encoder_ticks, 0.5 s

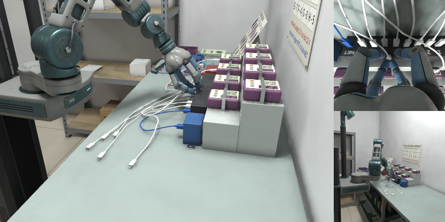R joints 29 -91 26 119 32 11 1, 560 203 891, 62 3 -79, 53 73 44, 17, tips 0 -26 157, 30 0 158, 0 10 157, -9 0 157. Torso joints 571. Base. Camera 743 -795 1276, -26 86 -44, 96 28 -1
2382,1013,2348,3398,2417,2172,2060,17,0,-26,157,30,0,158,0,10,157,-9,0,157,571,0,0,2048

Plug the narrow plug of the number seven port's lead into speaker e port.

2382,1014,2350,3397,2416,2172,2059,16,0,-24,158,20,0,158,0,11,158,-5,0,158,571,0,0,2048
